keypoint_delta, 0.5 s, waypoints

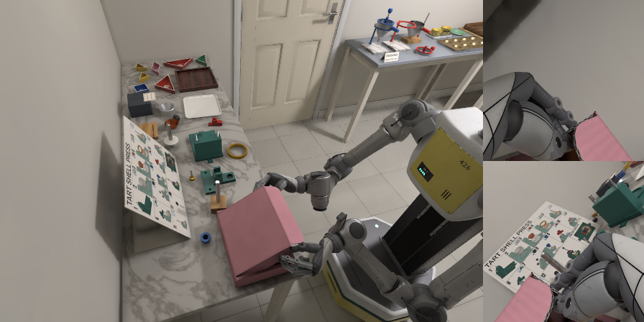R 83 761 559, -74 10 -67, -67 0 74, 2, tips 17 43 134, 28 61 138, 7 61 137, -11 47 60. L 149 762 341, -99 10 14, 14 0 99, 2, tips 17 -44 133, 29 -62 138, 8 -62 137, -12 -47 60. Base. Camera 1680, 2 73 69, 100 -3 0

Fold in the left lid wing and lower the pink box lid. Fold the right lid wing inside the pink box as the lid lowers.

R501513502499502501505502494t501511496i497491497m500492496r500500500 L503513499500501498500501507t501488496i496510497m499511495r500500500 B500501500
